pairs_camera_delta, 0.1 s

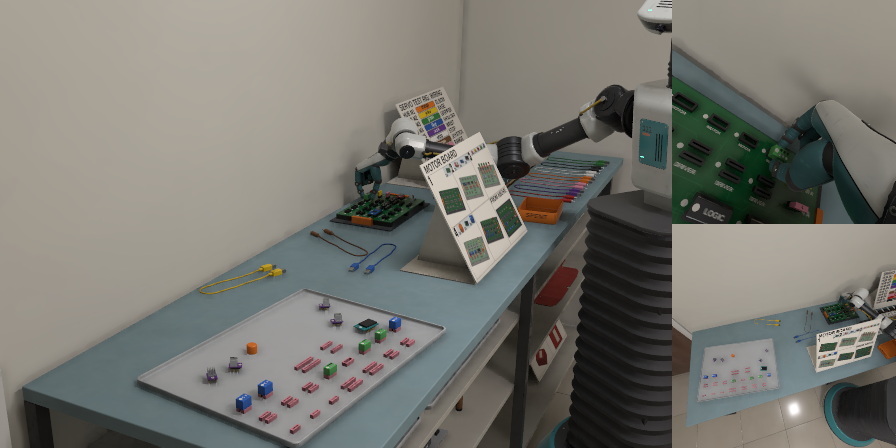R 95 -88 2426, -1 95 32, -88 -16 45, 6, tips 16 33 124, 17 62 126, 7 45 62, -10 43 55, -22 42 50. Base. Camera 722, 0 -95 -31

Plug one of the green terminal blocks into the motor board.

position x=+0 y=-9 z=-3 rotation rx=+0.0 ry=+0.0 rz=+0.1 grip=+1 thumb thumb_x=+0 thumb_y=+0 thumb_z=+0 index index_x=+0 index_y=+1 index_z=+0 middle middle_x=+0 middle_y=+0 middle_z=+0 ring ring_x=+0 ring_y=+0 ring_z=+0 little little_x=+0 little_y=+0 little_z=+0 | base forward=+0 left=+0 turn_left=+0.0
